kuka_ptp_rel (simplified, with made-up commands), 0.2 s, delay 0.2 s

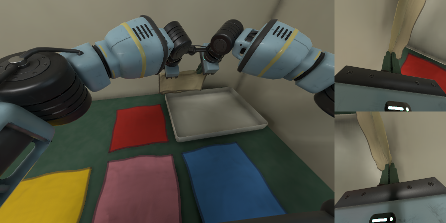R joints 128 34 -86 79 69 -69 -46, 729 -208 192, 62 6 -78, 78 5 62, 2. L joints 133 -8 -94 49 68 -76 -24, 716 -53 188, 61 6 -79, -79 -7 -61, 2. Torso joints 338. Base. Head -5 45. Camera 218 -8 441, 70 -6 -71, -9 -100 0

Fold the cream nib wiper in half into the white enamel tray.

R: PTP_REL {A1 0.03, A2 0.02, A3 0.00, A4 0.09, A5 -0.02, A6 -0.04, A7 0.06}
R: GRIP(0.0)
L: PTP_REL {A1 0.03, A2 0.09, A3 0.00, A4 0.18, A5 -0.01, A6 -0.03, A7 0.09}
L: GRIP(0.0)
SET_base({forward 3.4, left -20.4, turn_left 0.01})
